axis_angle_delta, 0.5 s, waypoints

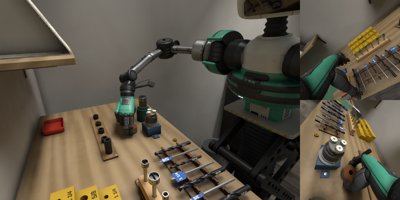R 503 -231 874, 0 0 -100, 49 87 0, 43, tips 15 18 124, 24 76 125, 7 75 125, -10 43 56, -22 42 51. L 391 325 1103, 0 0 -100, -100 0 0, 96, tips 15 12 123, 21 -106 124, 4 -106 125, -13 -107 122, -28 -104 102. Base. Camera 699 366 1247, -41 -84 -37, -90 45 -2

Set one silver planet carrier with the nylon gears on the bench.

right position: 0.0 -0.1 -0.2; rotation: 0.00 0.02 1.00 0.5; gripper: 5.0; thumb: 0.0 -0.4 0.0; index: 0.0 0.4 0.0; middle: 0.0 0.4 0.0; ring: 0.0 0.0 0.0; little: 0.1 -0.1 0.1
left position: 0.0 0.0 0.0
base: 0.0 0.0 0.0
